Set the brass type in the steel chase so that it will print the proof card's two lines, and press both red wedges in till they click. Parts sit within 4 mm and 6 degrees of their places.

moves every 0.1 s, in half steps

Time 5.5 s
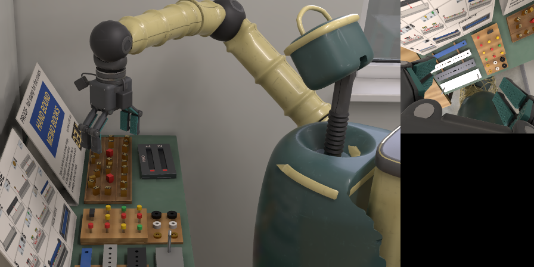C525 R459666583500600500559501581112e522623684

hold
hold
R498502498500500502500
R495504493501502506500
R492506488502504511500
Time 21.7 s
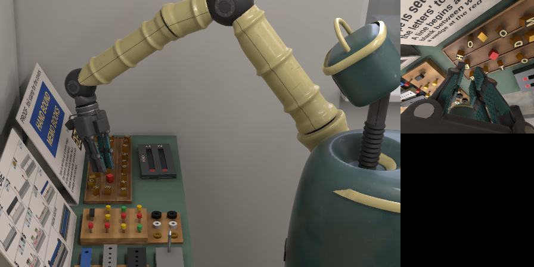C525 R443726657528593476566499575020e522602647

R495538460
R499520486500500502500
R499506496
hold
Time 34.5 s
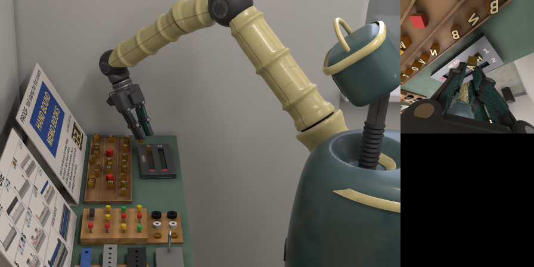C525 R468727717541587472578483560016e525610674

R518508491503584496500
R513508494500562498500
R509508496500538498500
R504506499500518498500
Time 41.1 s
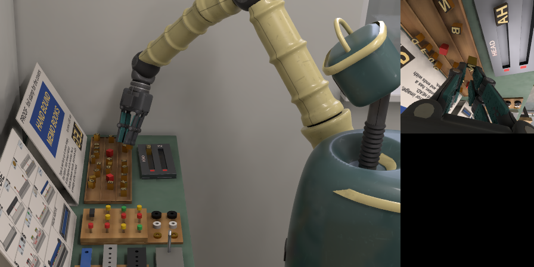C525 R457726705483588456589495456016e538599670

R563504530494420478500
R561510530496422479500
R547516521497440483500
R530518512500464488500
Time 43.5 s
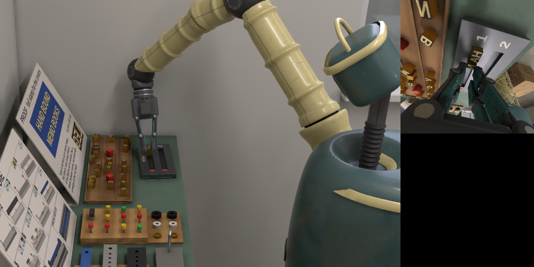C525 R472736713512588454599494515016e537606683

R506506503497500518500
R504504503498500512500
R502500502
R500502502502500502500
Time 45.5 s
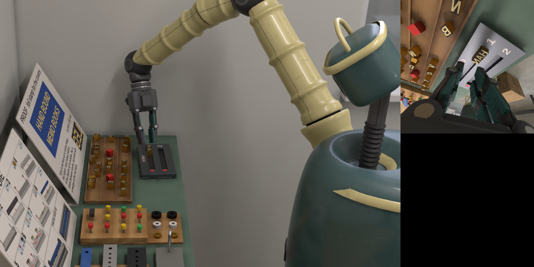C525 R470730714520588457590501544024e540606685

R466494508500410498500
R464494509500402498500
R461496511500400500500
R459496513502400500500
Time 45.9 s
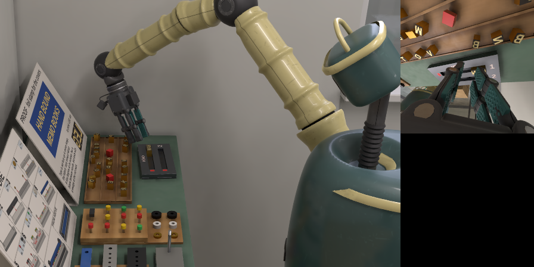C525 R462729717543588482537501593024e529613683

R457498512502400500500
R455498512500400500500
R453500513500400500500
R450500515502400500500
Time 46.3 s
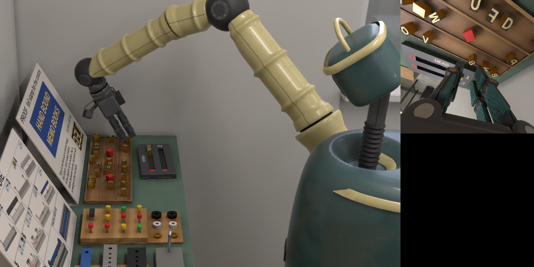C525 R452729720544588516463501593024e524614678

R449502513502400502500
R447502510500400502500
R445502510500400502500
R446504508500402502500e530488522
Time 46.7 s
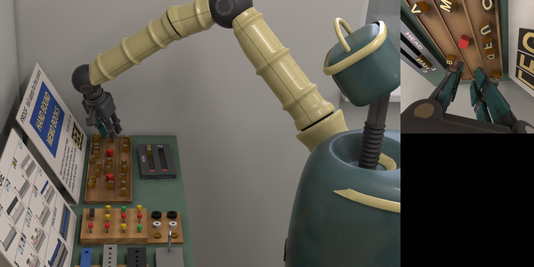C525 R440729723521589541410501543024e525612677

R448506506500404502500e536492535
R452506505500412502500e537496540
R465508502500436502500e528500534
R478510498499460504500e518502524
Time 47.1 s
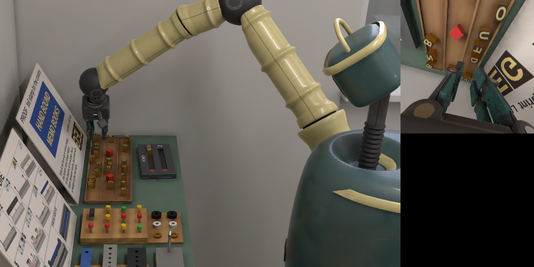C525 R430731724495589546401501488024e532612685

R488506498499480504500e510500514
Re505500505
hold
R502500498
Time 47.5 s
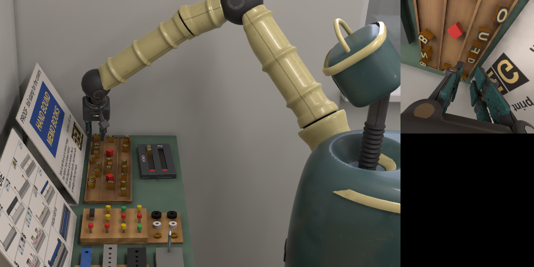C525 R429731724491589545402499482024e533612686

hold
R500508500
R500516500
R500520500
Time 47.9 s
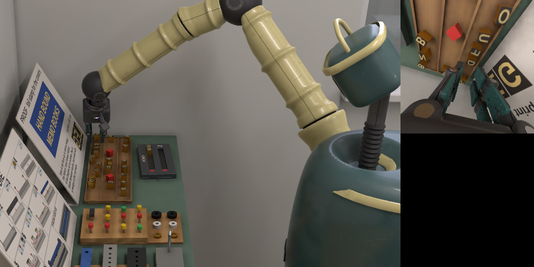C525 R430734724491589545402499483024e532613686

R500518498
R500512498
R500506500500500500476
hold
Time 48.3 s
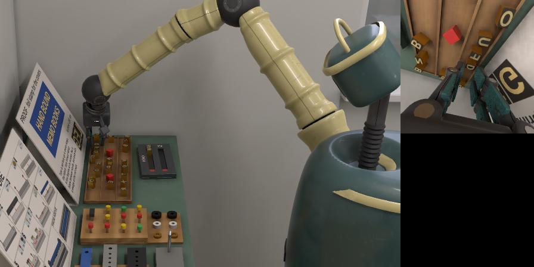C525 R430736724491589545402499483017e531614686

hold
hold
R500498498
R500490498
R500482498
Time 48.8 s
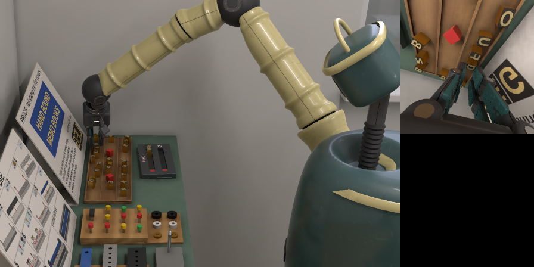C525 R430735724491589545402499483016e532613686

R500470498
R502464498500502500500e516488503
R508466500500512500500e509488496
R517476497502528502500e499488484
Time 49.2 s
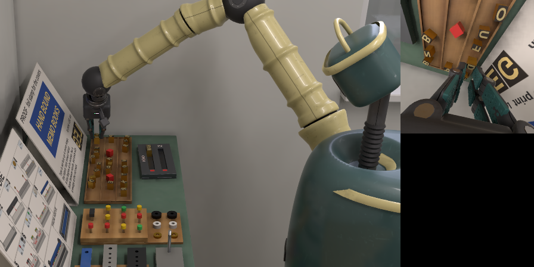C525 R430729724493589545401499486016e534611686

R530484493502554502500e484490466
R545488490501576504500
R553490488501590504500
R556494484503598505500
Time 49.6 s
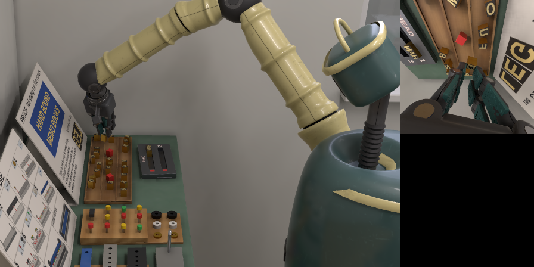C525 R439726722513589544407495537016e530608677

R556496482504602503500e471506468
R555496480504602503500e477510479
R553498479506600503500e481508484
R549500479506600501500
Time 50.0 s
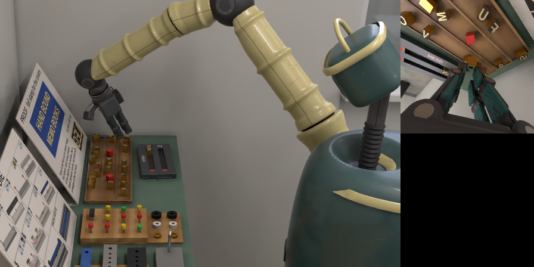C525 R453726718541588523467490594016e525609671

R545500478506602501500
R543502478504600499500
R541502479504600499500
R538504481505602497500
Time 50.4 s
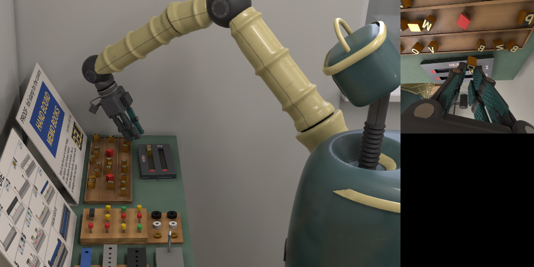C525 R461726713548588496532487594016e524610671

R538504483505602495500
R535506486505600495500
R533506488503596496500e527486517
R530506491501588496500e532484516
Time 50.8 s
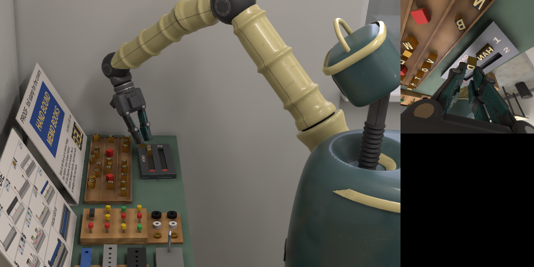C525 R468728710536587467586482547016e528608673

R521508496501564496500e522488510
R513508496500538498500e511494506
R505506497500518498500
hold
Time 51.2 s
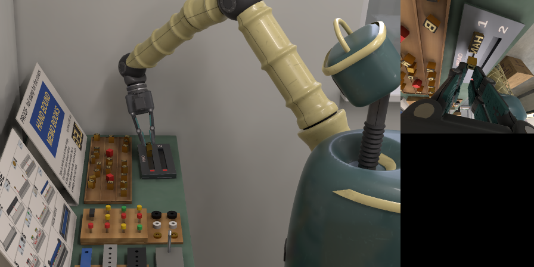C525 R471729709525586456597480515016e531606674

hold
R500498500
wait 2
R500502498
R502506498
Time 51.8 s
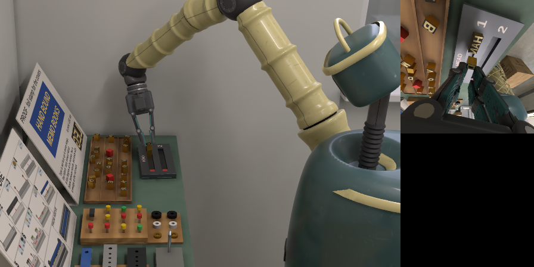C525 R472730709525586456597479515016e531606674

R502510498
R500510500
R500510500
R500510500
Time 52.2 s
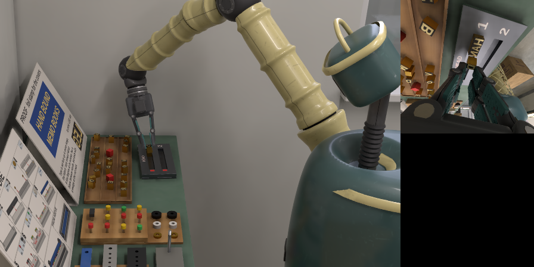C525 R472732709526586456597479515016e530607675

R500510498
R500508498
R498506500
R498504500
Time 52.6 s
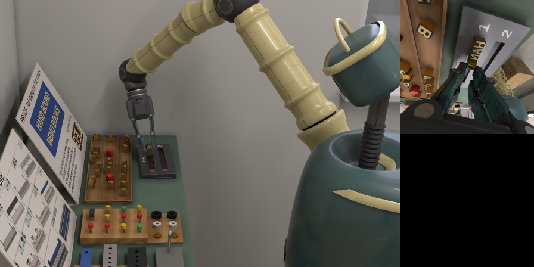C525 R472734709525586456597479515016e529608675

R498502500500500502500
R498502498499500504500
R500502498499502508500
R504504501497502516500
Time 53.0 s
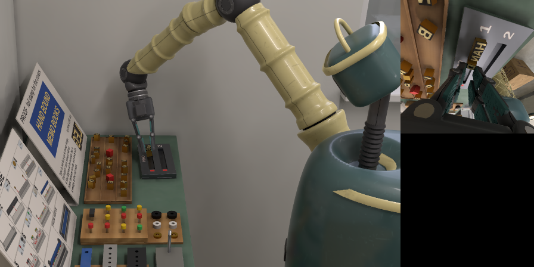C525 R472735709523587455597482515016e530608676

R506506501498500520500
R506506501498500520500
R506504503498500520500
R505504505497500514500
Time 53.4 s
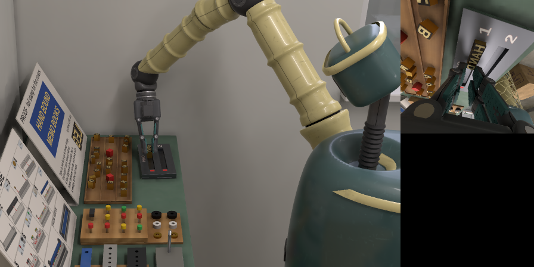C525 R473736710510588454599497515016e539605682

R503504505499500508500
R500502502
hold
hold
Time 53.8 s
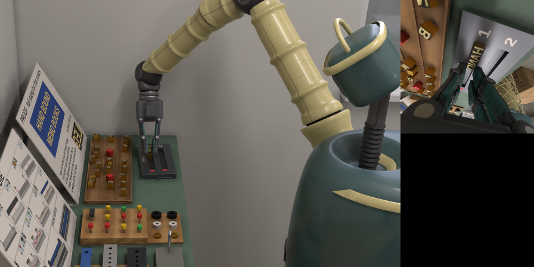C525 R473737710507588453599500515016e541605684

hold
R500500500500500500510
R500500500500500500504
hold
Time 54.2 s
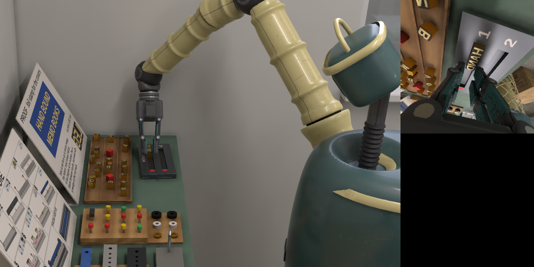C525 R473737710507588453599500515020e541605684

R500492498
R500486498
R502480498
R498476498
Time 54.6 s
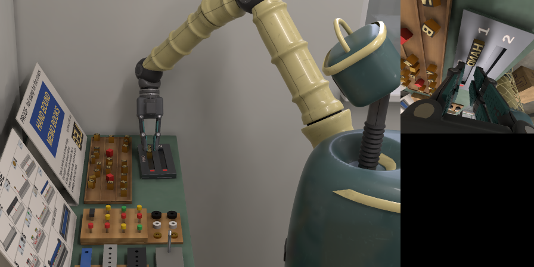C525 R473734710507588453599500515020e542604684

R486472489500502500500
R468472476500504500500
R440480452500508500500
R415490433500514500500
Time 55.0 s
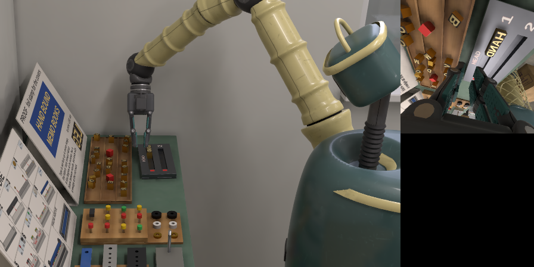C525 R464729703505588453599500510020e540602679

R400498424500516500500
R404504425500514500500
R429512444500512502500
R457516467500508502500
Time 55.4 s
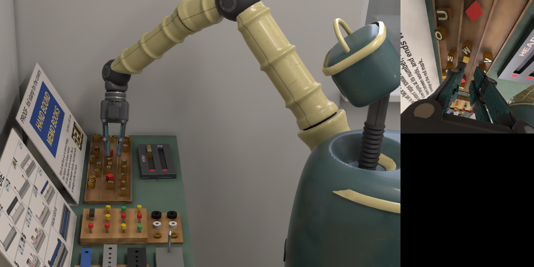C525 R446730689501588453600500501020e529605670

R480510486
hold
hold
hold
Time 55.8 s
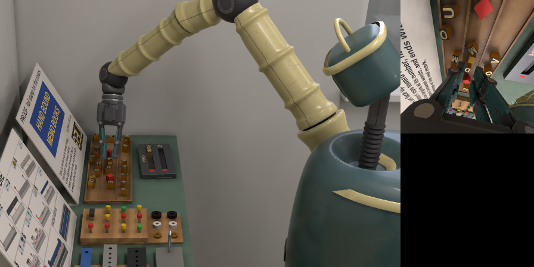C525 R445731688500588452600500500020e528606669

hold
hold
hold
R500500500
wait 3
R502508500
R502518500
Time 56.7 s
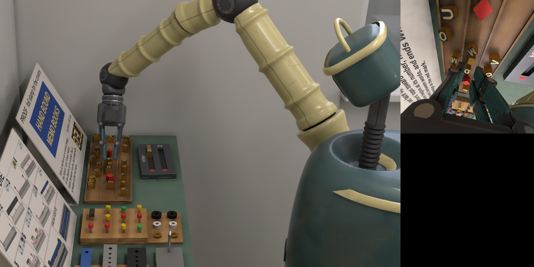C525 R445733689500588452600500500020e527607670

R500522500
R500518500
R500512498
R500506498500500500480
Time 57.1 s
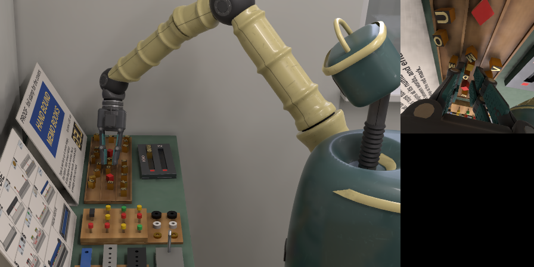C525 R445736689500588452600500500019e526608671

hold
R500500500
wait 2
R500492500
R500482500
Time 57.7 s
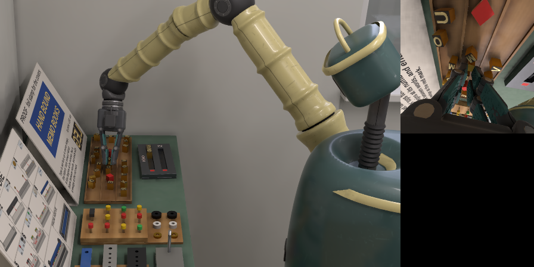C525 R445736689500588452600500500011e526608671

R500470498
R504462503500506500500
R515460529500534500500
R528466558500566500500
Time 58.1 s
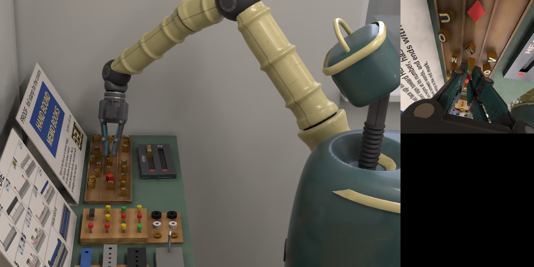C525 R446729691495588453599500489011e531604670

R535490572500580500500
R534516569500576500500
R520520543502548500500
R507508516502518500500
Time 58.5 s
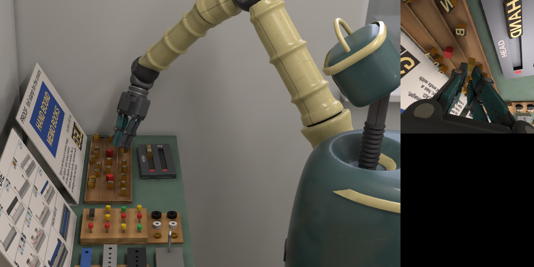C525 R452730705472588461581500442011e539599671

hold
hold
R500510498
R501520496
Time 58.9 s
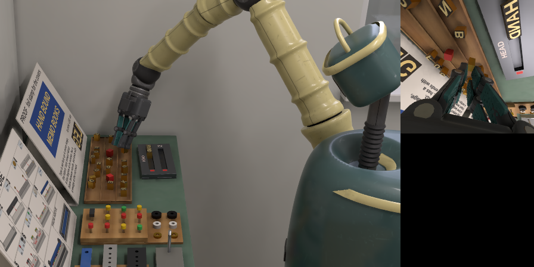C525 R452730705472588462580500441011e539599671

R499524496
R498522498
R500516500
R500512500
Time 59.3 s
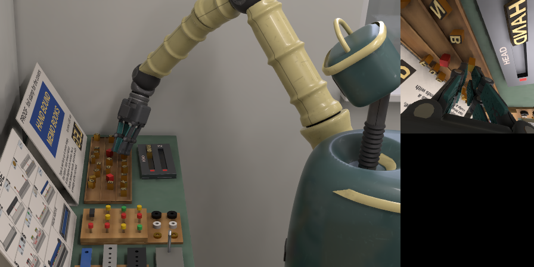C525 R452735705472588462581500441011e537601673

R500506498
R500504498
hold
R500500500500500498500
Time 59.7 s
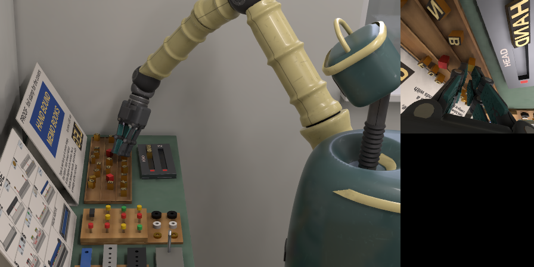C525 R452736704472588462581500441011e537602674

hold
hold
R500500500500500500513
hold
